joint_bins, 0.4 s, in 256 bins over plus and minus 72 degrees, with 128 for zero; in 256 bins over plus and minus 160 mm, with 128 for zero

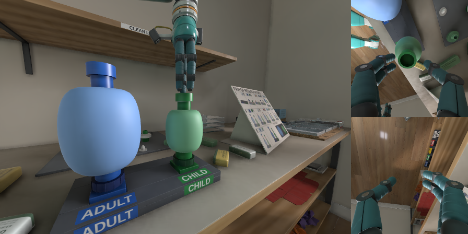R joints 113 101 -78 121 104 -85 -11, 432 -336 128, 0 0 -100, 55 84 0, 56, tips 0 -37 146, 12 36 147, -12 36 147. L joints 142 59 -89 100 -62 89 85, 474 82 228, -2 0 -100, 97 25 -2, 59, tips 0 39 145, 12 -37 147, -12 -37 146. Torso joints 360. Base. Camera 181 24 184, 96 26 -11, 26 -97 0

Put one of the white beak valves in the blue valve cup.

128 128 128 128 128 128 128 114 128 128 128 128 128 128 128 128 128 122 130 131 108 122 137 86 60 128 118 128 128 138 128 128 138 128 128 128 128 128
